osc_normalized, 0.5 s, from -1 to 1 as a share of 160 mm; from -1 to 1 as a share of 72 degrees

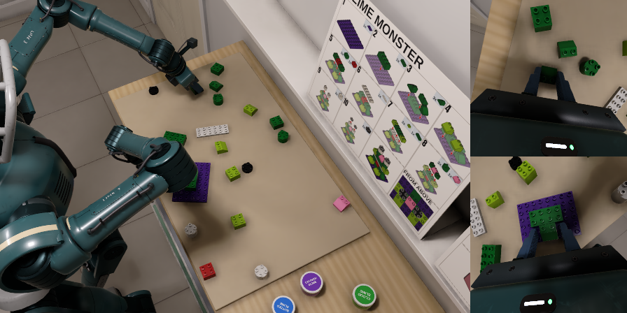R 399 -4 42, 52 -30 -80, -50 -87 0, 44. L 583 285 35, 42 4 -91, 9 -100 0, 30. Base. Camera 241 -759 1242, 23 51 -83, 89 -45 -4

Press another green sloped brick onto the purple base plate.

[0.003, -0.014, 0.132, 0.000, 0.000, 0.000, 0.19, -0.011, -0.011, 0.179, 0.000, 0.000, -0.011, 0.67, 0.000, 0.000, 0.000]
